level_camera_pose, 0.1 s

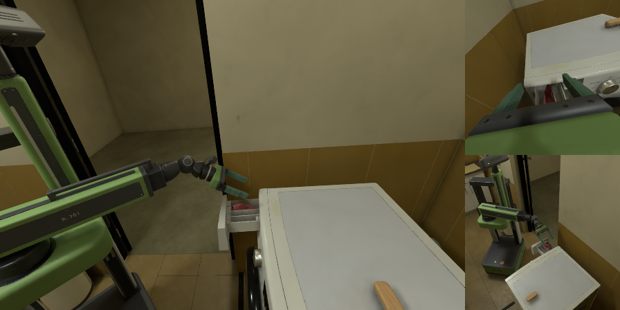R 3 532 698, 87 50 -3, -3 0 -100, 96. Camera 688, -4 47 88, 100 9 0
R501633424587550497497500400096

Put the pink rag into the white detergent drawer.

R499626424592539498498500400110
